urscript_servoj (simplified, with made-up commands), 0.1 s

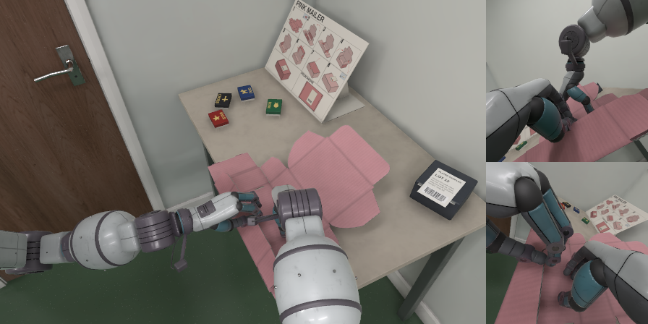R joints 92 35 -71 95 65 -56 4, 778 -12 23, 0 1 -100, 62 79 1, 39, tips 21 29 153, 30 88 154, 6 88 154. L joints 42 26 -35 125 -18 -48 43, 706 26 75, 68 -17 -71, -69 18 -70, 0, tips 23 -55 148, 29 -71 152, 6 -73 152. Torso joints 392. Base. Camera 390 -424 864, 39 57 -72, 78 -62 -7
right: servoj([1.6089, 0.6195, -1.2394, 1.6625, 1.1406, -0.9830, 0.0686])
right: rq_move(172)
right: set_thumb([0.021, 0.029, 0.153])
right: set_index([0.030, 0.088, 0.154])
right: set_middle([0.006, 0.088, 0.154])
left: servoj([0.7307, 0.4480, -0.6153, 2.1778, -0.3132, -0.8367, 0.7469])
left: rq_move(255)
left: set_thumb([0.023, -0.055, 0.148])
left: set_index([0.029, -0.071, 0.152])
left: set_middle([0.006, -0.073, 0.152])
set_torso([0.392])
set_base([0.000, 0.000, 0.0000])

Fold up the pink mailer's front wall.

right: servoj([1.5870, 0.6234, -1.2411, 1.6574, 1.1298, -0.9472, 0.0590])
right: rq_move(169)
right: set_thumb([0.024, 0.027, 0.154])
left: servoj([0.7866, 0.4985, -0.6362, 2.2561, -0.1299, -1.0581, 0.6894])
left: rq_move(183)
left: set_thumb([0.021, -0.029, 0.154])
left: set_index([0.030, -0.085, 0.155])
left: set_middle([0.006, -0.084, 0.155])
set_torso([0.391])
